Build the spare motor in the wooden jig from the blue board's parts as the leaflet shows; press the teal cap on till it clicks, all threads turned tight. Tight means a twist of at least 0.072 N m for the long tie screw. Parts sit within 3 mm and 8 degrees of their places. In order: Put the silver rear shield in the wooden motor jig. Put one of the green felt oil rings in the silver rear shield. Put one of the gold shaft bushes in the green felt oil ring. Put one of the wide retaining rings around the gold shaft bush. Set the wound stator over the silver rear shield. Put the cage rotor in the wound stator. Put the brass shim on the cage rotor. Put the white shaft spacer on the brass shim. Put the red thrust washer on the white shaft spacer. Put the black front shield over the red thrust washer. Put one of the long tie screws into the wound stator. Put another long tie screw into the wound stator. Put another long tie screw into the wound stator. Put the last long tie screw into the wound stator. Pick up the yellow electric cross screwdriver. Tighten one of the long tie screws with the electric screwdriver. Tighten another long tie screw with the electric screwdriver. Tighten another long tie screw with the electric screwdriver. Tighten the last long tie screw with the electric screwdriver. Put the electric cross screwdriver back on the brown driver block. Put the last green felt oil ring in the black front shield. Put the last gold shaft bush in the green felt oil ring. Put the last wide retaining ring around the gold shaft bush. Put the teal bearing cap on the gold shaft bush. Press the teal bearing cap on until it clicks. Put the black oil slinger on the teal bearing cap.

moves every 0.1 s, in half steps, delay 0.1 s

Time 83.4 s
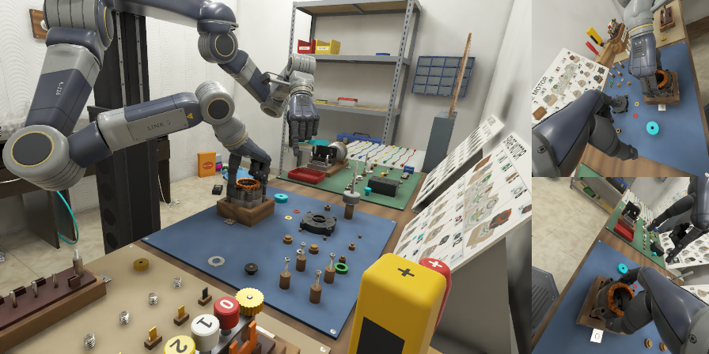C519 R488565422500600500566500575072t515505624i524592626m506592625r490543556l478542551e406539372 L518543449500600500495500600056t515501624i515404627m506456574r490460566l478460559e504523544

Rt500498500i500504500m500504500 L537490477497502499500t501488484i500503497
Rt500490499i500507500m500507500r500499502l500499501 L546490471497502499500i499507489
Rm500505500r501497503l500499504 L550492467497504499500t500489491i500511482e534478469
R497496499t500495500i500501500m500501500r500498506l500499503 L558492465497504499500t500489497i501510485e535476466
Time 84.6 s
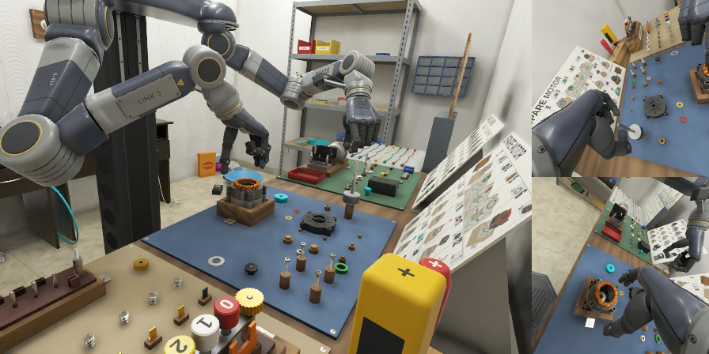C519 R486548414500600500574500567086t515496624i523597626m507597625r490540564l478539559e407534366 L551542429499600495502505600016t517476606i517433608m506456574r490460566l478460559e521512523

R471468408500528500500e452488487 L515508490499502498500t501497499i501505498m500500498r500500498l500500499
R472478410500528500500e450490491 L507508495t499500500i500501500m500500499r500500499l500501501
R476496424498524501500 Lt500496499i501504499m500500499r500500498l501500499
R480514443498518501500 L498500501t500499501i500498501m500500501r500500501l501500501
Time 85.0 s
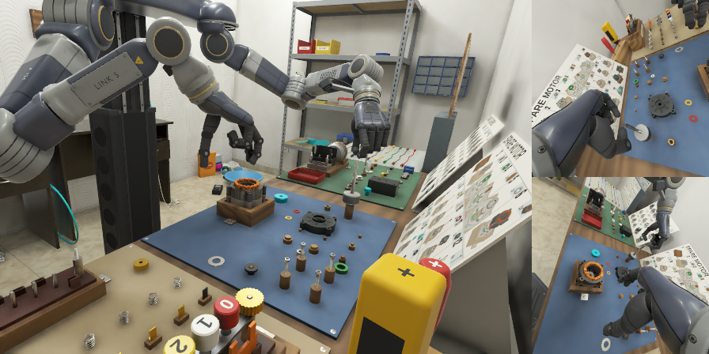C519 R480540394500600500587499549086t515496624i523597626m507597625r490540566l478539560e396532364 L554544426499600495503505600011t517473606i518436607m506457573r490460565l478461559e522512520

R487522468500512500500
R495520486500508500500 Li499497501l500500501
R498512497
hold
